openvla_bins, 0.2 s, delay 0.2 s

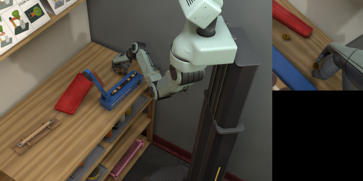R -100 -115 2188, 0 69 73, -89 -33 32, 20, tips 19 28 149, 20 84 150, 8 52 89, -13 48 79. Base. Camera 1531, 0 -69 -73

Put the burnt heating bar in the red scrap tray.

128 113 112 128 128 128 56 128 125 128 127 132 128 128 128 128 128 128 128 128 128 128
